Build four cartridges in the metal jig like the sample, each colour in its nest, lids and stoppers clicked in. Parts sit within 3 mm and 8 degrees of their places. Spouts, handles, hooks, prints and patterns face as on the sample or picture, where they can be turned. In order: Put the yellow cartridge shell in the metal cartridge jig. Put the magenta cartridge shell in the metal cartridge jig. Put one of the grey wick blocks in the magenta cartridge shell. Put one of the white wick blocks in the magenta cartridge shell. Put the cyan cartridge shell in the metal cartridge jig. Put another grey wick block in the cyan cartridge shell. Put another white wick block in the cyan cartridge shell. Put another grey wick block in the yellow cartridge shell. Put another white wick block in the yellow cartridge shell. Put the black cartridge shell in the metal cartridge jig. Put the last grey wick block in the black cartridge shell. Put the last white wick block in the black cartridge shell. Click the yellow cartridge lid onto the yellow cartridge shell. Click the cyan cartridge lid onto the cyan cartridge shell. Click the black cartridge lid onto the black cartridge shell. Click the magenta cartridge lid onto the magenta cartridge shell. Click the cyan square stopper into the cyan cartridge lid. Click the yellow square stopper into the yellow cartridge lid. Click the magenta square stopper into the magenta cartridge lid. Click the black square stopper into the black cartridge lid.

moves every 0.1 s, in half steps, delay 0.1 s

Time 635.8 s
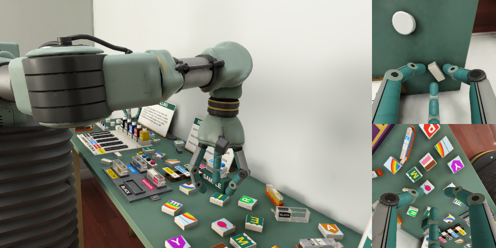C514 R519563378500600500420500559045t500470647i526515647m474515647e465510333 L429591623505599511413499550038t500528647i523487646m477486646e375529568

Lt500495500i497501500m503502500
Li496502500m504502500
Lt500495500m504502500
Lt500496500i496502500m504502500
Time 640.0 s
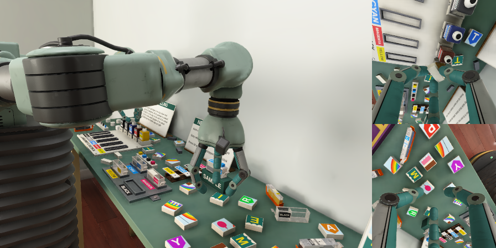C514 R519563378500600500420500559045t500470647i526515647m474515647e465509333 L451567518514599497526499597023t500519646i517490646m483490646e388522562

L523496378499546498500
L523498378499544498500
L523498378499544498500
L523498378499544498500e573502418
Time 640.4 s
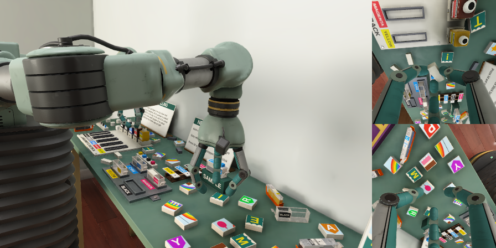C514 R519563378500600500420500559045t500470647i526515647m474515647e465509333 L456567496513599493552499585023t500519646i517491646m483491646e401521551

L523498378499544498500e570502413
L523506383497542500500t500497499i498502499e563506413
L520516393497540500500m501502500e553508418
L515538419499530498500e538526434
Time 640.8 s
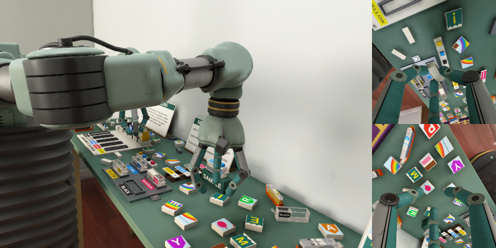C514 R519563378500600500420500560045t500470647i526515647m474515647e465509333 L461567473511599489574499568023t500519647i517491646m483491646e414521536

L508554447499520498500i499502499m501501500
L502560476t500498499i499501499m500501499
L500554493i500501499
L497532500m500501500
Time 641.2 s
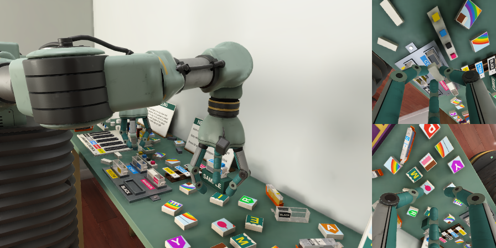C514 R519563378500600500420500559045t500470647i526515647m474515647e465509333 L463576461509599487583500556023t500520647i517491646m483490646e419526527

Lt500497499i498502499m501502499
Lm502502499
hold
Lm502502499
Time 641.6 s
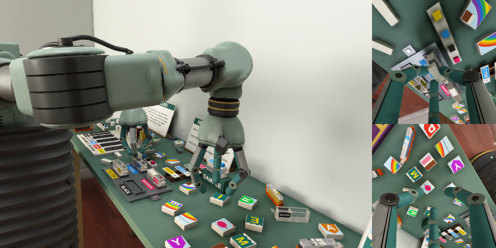C514 R519563378500600500420500559045t500470647i526515647m474515647e465509333 L463580461509599487583500556023t500519646i517490646m483490646e418530527

hold
hold
L498498504
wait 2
L498496501
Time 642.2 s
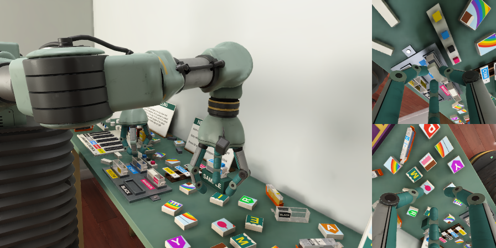C514 R519563378500600500420500559045t500470647i526515647m474515647e465509333 L463580462509599487583500556023t500520646i517490646m483490646e418530527

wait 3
L497502500503502500500
L497508500505504504500
L497512500
L497512500
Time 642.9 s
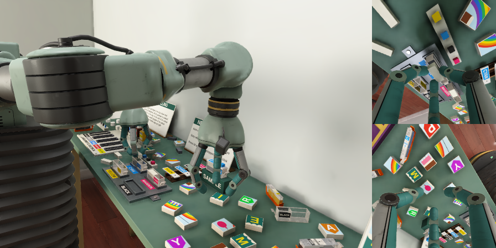C514 R519563378500600500420500559045t500470647i526515647m474515647e465509333 L463581462508599488583500555023t500520646i517490646m483490646e418529527

L496508501
L496504501m501501500
Lt500499500i500501500
Lt500501500i501499500m499500500
